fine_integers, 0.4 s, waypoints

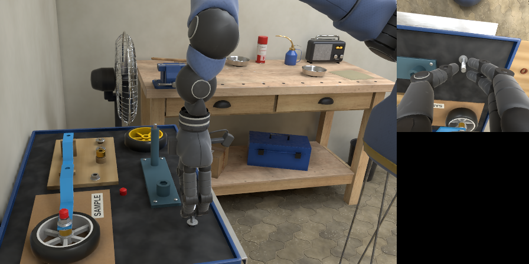R 706 -12 58, 0 0 -100, 0 100 0, 18, tips 0 -21 176, 15 20 178, -15 20 178. Camera 910 666 531, -27 -87 -40, -96 28 5
70630,-1218,5784,-28,-31403,19,1769,0,-2057,17644,1517,1962,17805,-1517,1962,17805

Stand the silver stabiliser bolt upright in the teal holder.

70636,-1218,5784,-26,-31402,15,384,0,-1441,17642,1517,1160,17801,-1517,1160,17801
